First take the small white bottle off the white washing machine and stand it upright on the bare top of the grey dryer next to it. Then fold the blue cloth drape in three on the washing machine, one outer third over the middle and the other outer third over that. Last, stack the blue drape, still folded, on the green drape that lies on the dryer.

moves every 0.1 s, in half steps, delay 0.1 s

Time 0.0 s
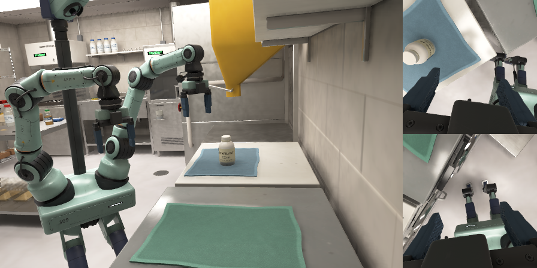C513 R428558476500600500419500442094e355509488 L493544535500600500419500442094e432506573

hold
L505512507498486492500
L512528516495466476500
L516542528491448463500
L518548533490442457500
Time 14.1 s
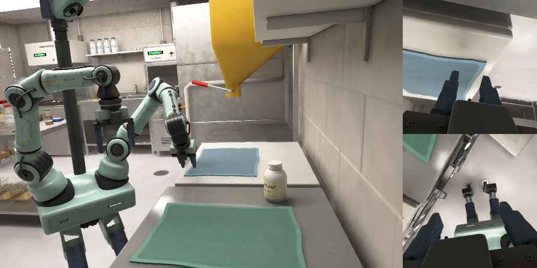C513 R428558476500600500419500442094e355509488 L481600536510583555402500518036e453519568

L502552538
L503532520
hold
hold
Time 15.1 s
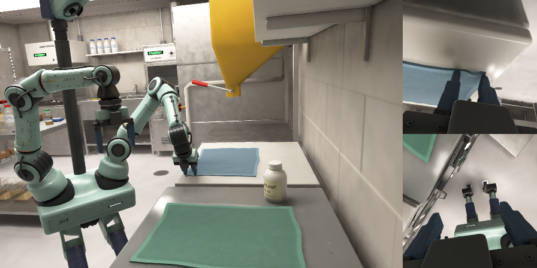C513 R428558476500600500418500442094e355509488 L481606541509583555402500518026e453519569

L510504499
L512504500500500500491
L513504498
L513504498500500500495
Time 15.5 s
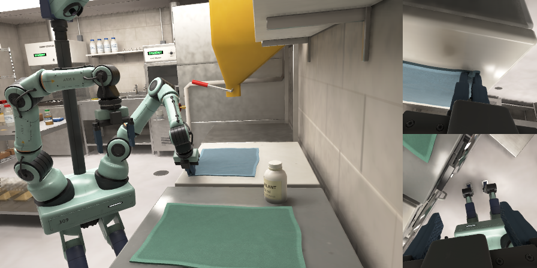C513 R428558476500600500418500442094e355509488 L483606541509583555402500518009e454520569

L513504498
L512506500
hold
L505504498
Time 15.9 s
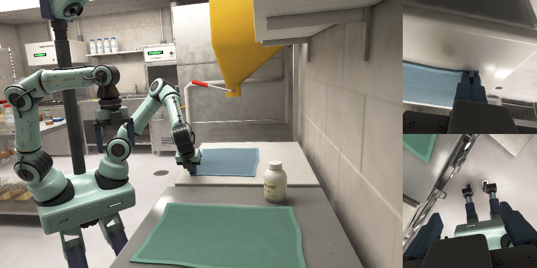C513 R428558476500600500418500442094e355509488 L484606541510583556402500518005e455521569

hold
hold
hold
L502488513485500503500
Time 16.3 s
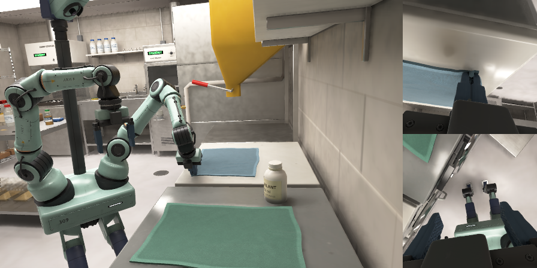C513 R428558476500600500418500442094e355509488 L485606541510583555402500518005e456521569

L502472524471500507500
L503456536461500508500
L500452537458500509500
L502456538458500509500
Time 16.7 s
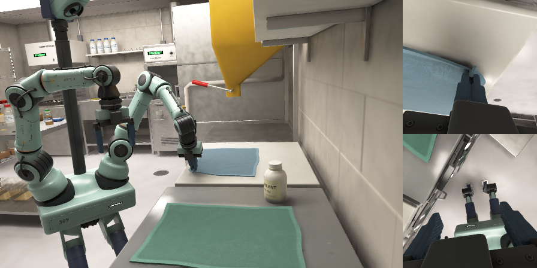C513 R428558476500600500418500442094e355509488 L485599547505594535401499517004e435507568

L507460541457500508500
L507466545455500507500
L505470549455500507500
L504476550457502508500
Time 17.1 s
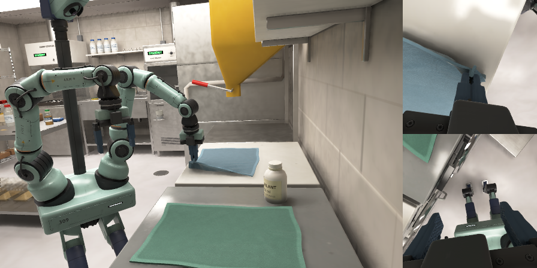C513 R428558476500600500418500442094e355509488 L486594554502599512401500517004e420502564

L503482552457502508500
L504490553456500509500
L505496556457500508500
L506506559457500508500
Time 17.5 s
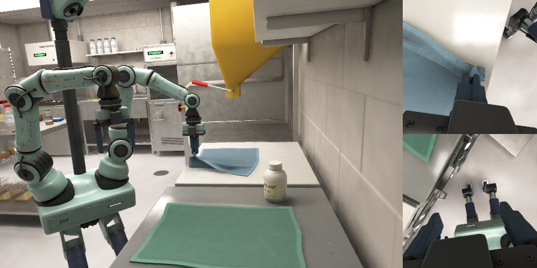C513 R428558476500600500418500442094e355509488 L486591563497599485401500517004e420502568

L505514560457500508500
L505522560457500508500
L505526560457500508500
L505528565457502508500
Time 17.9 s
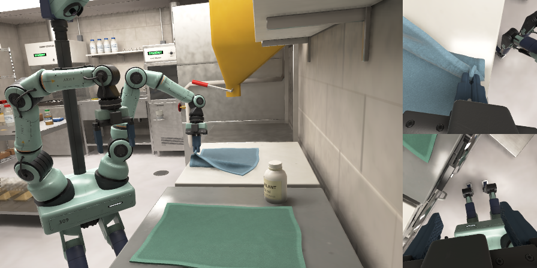C513 R428558476500600500418500442094e355509488 L487594574493591459401500517004e430505574

L505530567457502508500
L506530575459500507500
L506528579462500506500
L505524576469500506500
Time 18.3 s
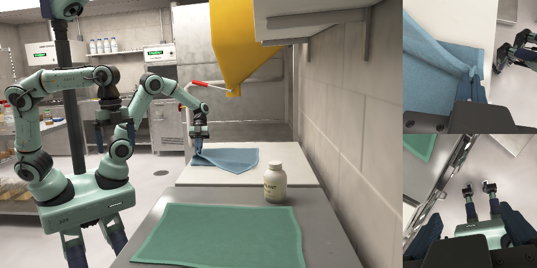C513 R428558476500600500418500442094e355509488 L488600589489575435402500518004e446515584

L504518566475500504532
L502512540
hold
L499500502499500502500
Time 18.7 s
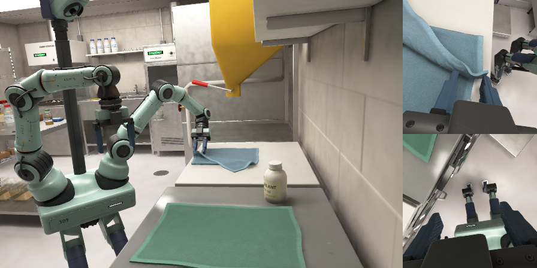C513 R428558476500600500418500442094e355509488 L489602596488569429402500518036e453522591

hold
L500500500
hold
hold
hold
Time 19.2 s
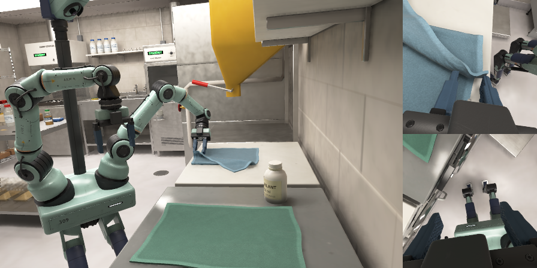C513 R428558476500600500418500442094e355509488 L489602596487569429402500517036e453522591

L503466511
L505436515504502498500
L516428493520512486500
L525446457535522474500
L533472422549530466500
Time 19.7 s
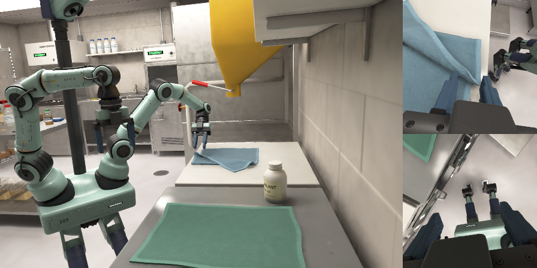C513 R428558476500600500418500442094e355509488 L491592595488576437403504524036e447516586

L536492405556532463500
L537504399557534461500
L538506400558534459500
L540506401558534459500
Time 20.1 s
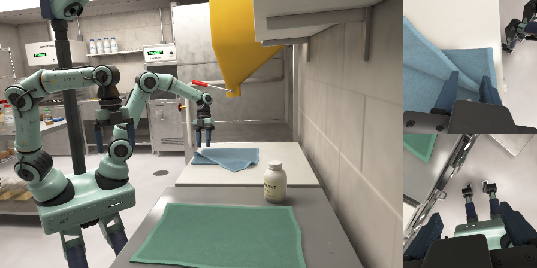C513 R428558476500600500419500442094e355509488 L497591580496593464411513543036e433506575

L541502399558534459500e448480466
L542500397558534459500e468488468
L544498398558534459500
L544498398558534459500
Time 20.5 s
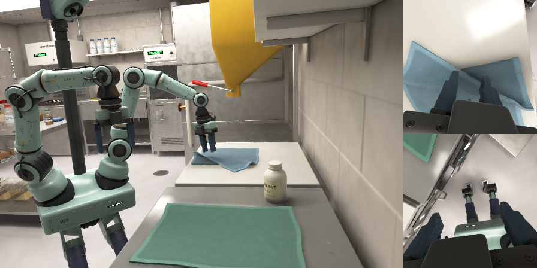C513 R428558476500600500418500442094e355509488 L504592562516599498426513566036e426504569

L542496397555532460500
L540494405549530463500
L535492419541526468500
L526492446527518476500
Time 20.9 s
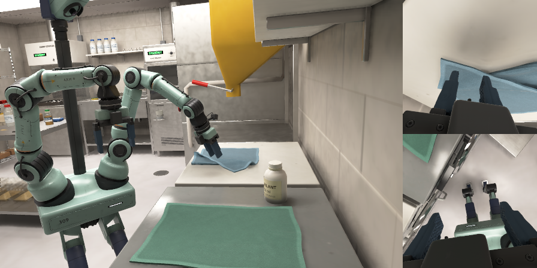C513 R428558476500600500418500442094e355509488 L511591545540589524443503582036e433506568

hold
L506498494
hold
hold
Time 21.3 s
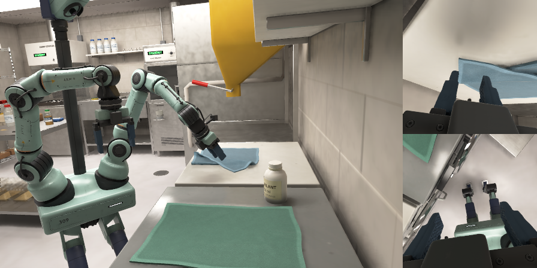C513 R428558476500600500418500442094e355509488 L513591539548583529448500585036e437508568

L521522516
L541544533502498501500
L558564547
L561570546
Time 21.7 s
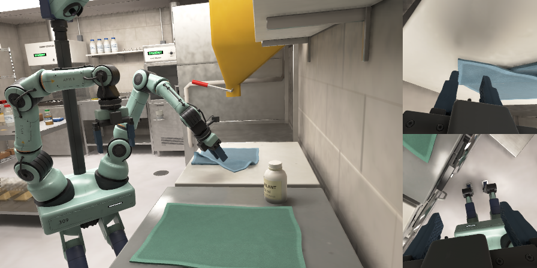C513 R428558476500600500418500442094e355509488 L519597544547583530447499585036e443511570

L551566536
L535554524
L519532511
L508514507500500500491
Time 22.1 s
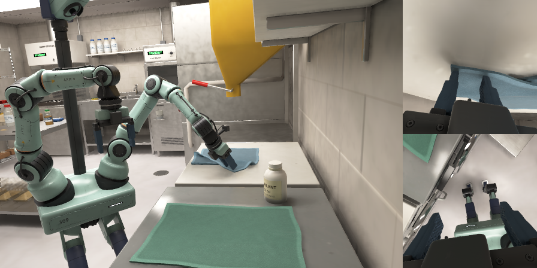C513 R428558476500600500418500442094e355509488 L526606549547583530447499585036e451517573

L499506506
L498506508500500500490
L494506510
L493506512499500502493
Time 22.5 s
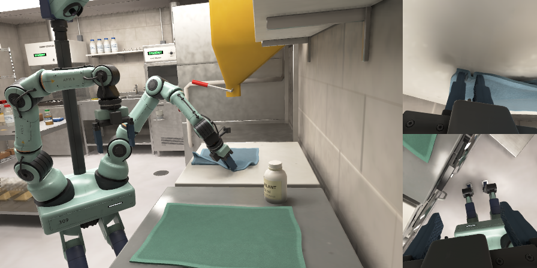C513 R428558476500600500418500442094e355509488 L526606550548583530447500585017e450517573

L493506512
L493506512501500503495
L491506511502500501495
L491506511
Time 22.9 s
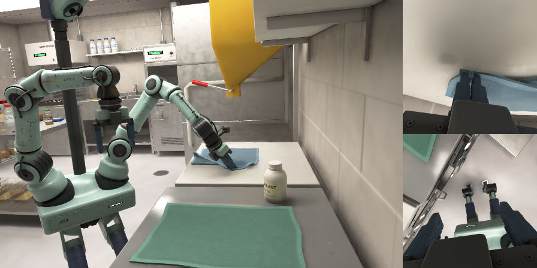C513 R428558476500600500418500442094e355509488 L525606551548583530447500585007e449516573

hold
hold
hold
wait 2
L503490511488494505500
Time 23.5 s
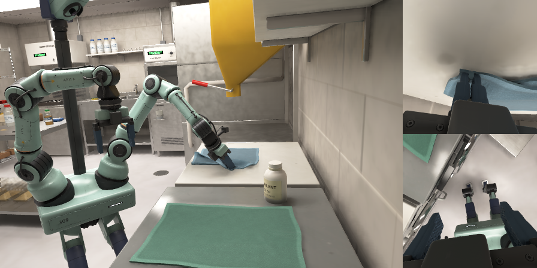C513 R428558476500600500418500442094e355509488 L525606552548583530447500585007e448515573

L510474519474492508500
L515458527465488510500
L518450524462488511500
L520452525462488511500
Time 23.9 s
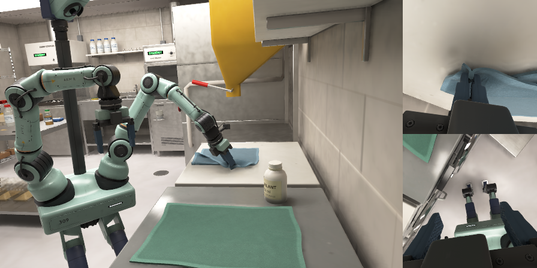C513 R428558476500600500418500442094e355509488 L526601556542589517442512580007e443511573

L524460527460488510500
L524468530460488510500
L524472530460488510500
L526476531460488510500
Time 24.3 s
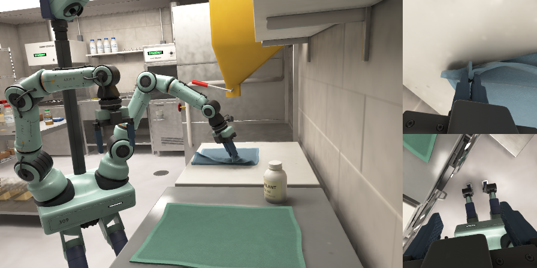C513 R428558476500600500418500442094e355509488 L531594561536593498435527571007e442511574

L526482531460488510500
L527490534460488510490
L527496534460490510500e530530552
L528504536460488510500e534536561
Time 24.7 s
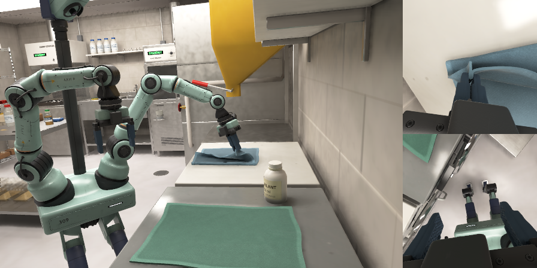C513 R428558476500600500418500442094e355509488 L536592567531592478428538558004e446514580

L528510539460488510500e535542564
L530516540460488510500
L531524538460488510500
L532528541460488510500
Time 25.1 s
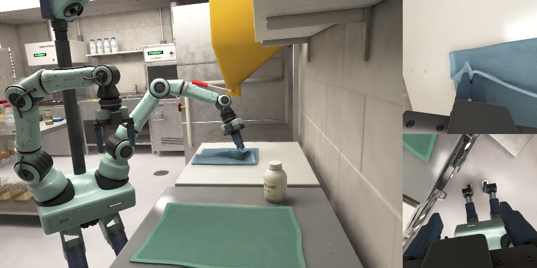C513 R428558476500600500418500442094e355509488 L541594574528586458422546542004e453523592

L533530544460488510500
L537528549460488510500
L541528553463488509500
L542526552468488507500
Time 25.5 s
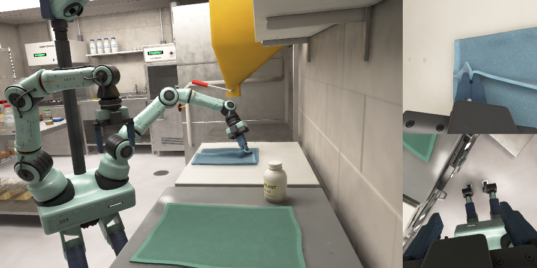C513 R428558476500600500418500442094e355509488 L547599583527575440416549524004e460538604

L536522546474490506532
L523514532
hold
hold
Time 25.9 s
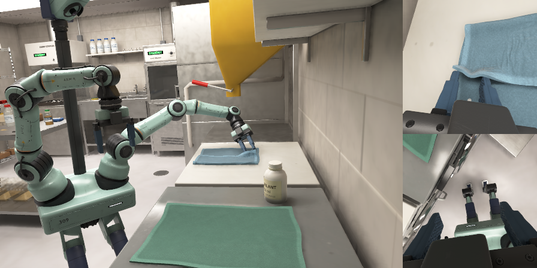C513 R428558476500600500418500442094e355509488 L552602589528569433414549515036e464550608

L500500500500500500500
hold
hold
hold
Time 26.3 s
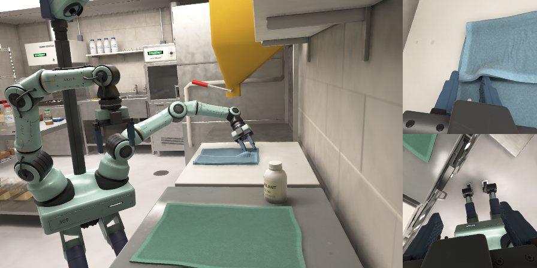C513 R428558476500600500418500442094e355509488 L552602589528569433414549515036e465550608

L495468509
L487440523
L469426547502498505500
L447438564505498512500
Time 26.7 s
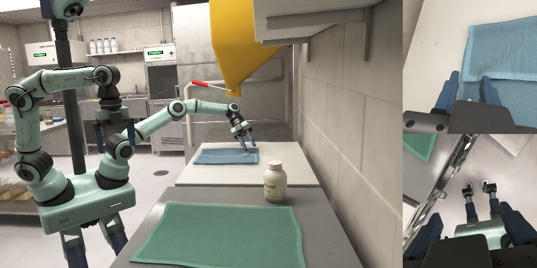C513 R428558476500600500418500442094e355509488 L549593594527569433413548515036e463547608

L428462581508498518500
L417484589509498521500
L411500592510496522500
L409504591510498522500
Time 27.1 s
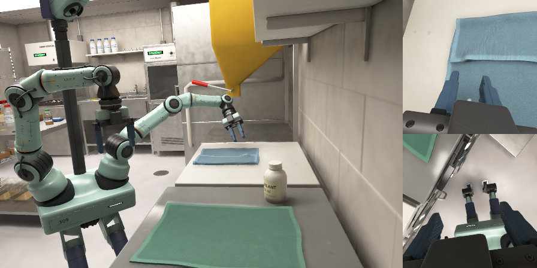C513 R428558476500600500418500442094e355509488 L534590610519576438408536515036e457541612

L409504591510498522500
L409504591509498524500
L409504591509496524500
L409504591509496524500
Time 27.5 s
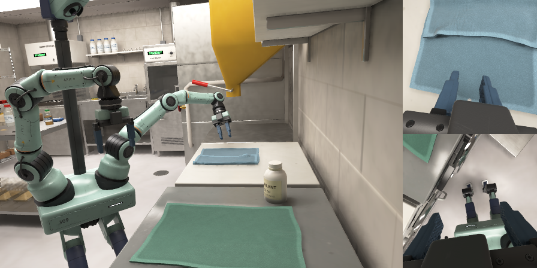C513 R428558476500600500418500442094e355509488 L520590624511581442404524515036e452539616

L410504589510496522500
L414502587510498522500
L423502578510498519500
L438502564507498516500
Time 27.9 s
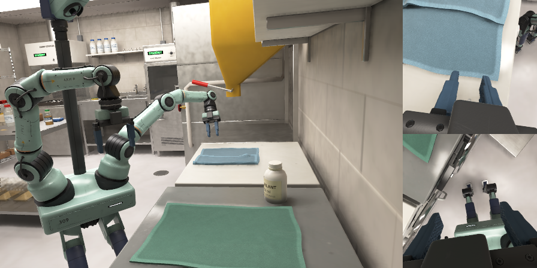C513 R428558476500600500418500442094e355509488 L504591639501585447402510514036e448540620

L462502538
L481500517502500505500
hold
hold
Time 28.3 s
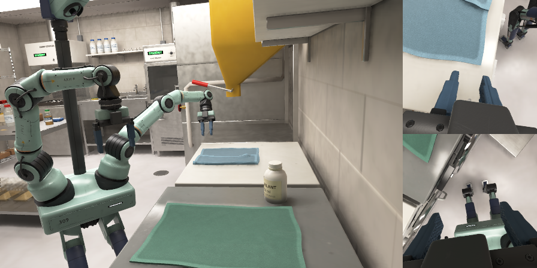C513 R428558476500600500418500442094e355509488 L499591644497586449401505514036e447541622

hold
L499524477498502503500
L500546452494504506500
L499566433492506509500
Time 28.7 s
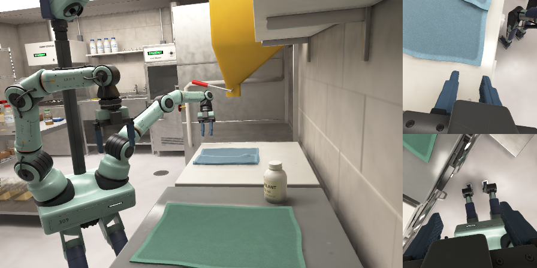C513 R428558476500600500418500442094e355509488 L499596639494585447401503515036e447539620

L499570433492506509500
L497564445
L497552461
L497530480
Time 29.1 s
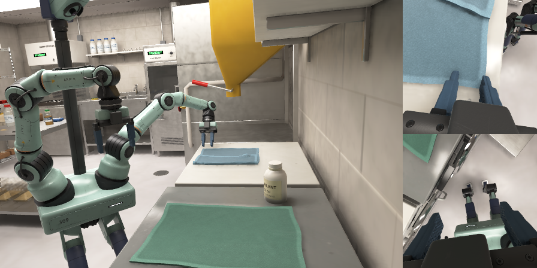C513 R428558476500600500419500442094e355509488 L499606631490583445402500517036e448537618

L499514493500500500491
L502508497
L506508497500500500490
L510508499500500500491
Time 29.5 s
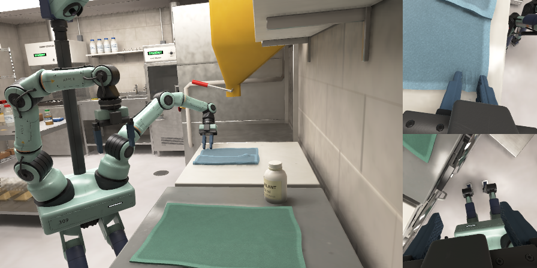C513 R428558476500600500418500442094e355509488 L499606629491583445402500518018e448537617

L513508498500500500490
L512508500500500500492
L512508500500500500493
L512508500500500500495
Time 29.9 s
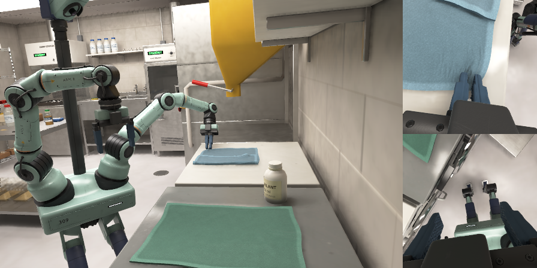C513 R428558476500600500418500442094e355509488 L501606629490583445402500518006e449538617

L512508500
hold
hold
hold
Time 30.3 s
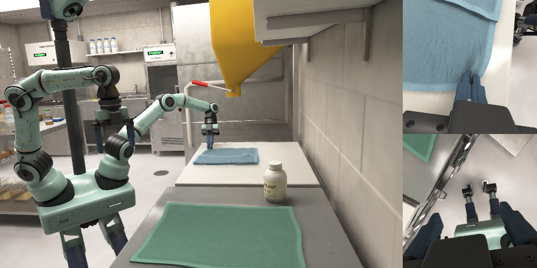C513 R428558476500600500418500442094e355509488 L502606629490583445402500518004e450539618

L500492488513500498490
L497474477528500495500
L492458466538500494500
L488450461543500492500e475400389
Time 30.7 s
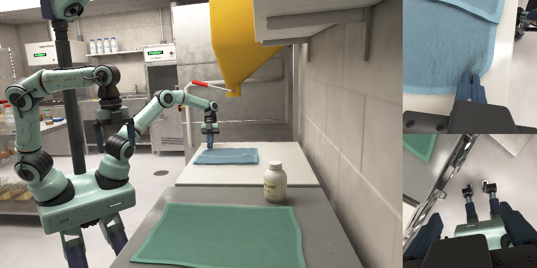C513 R428558476500600500419500442094e355509488 L502603626492590456402500518004e448529610

L486454460543500492500e476410380
L487460458543500492500
L486466455543500492500
L486470453543500492500
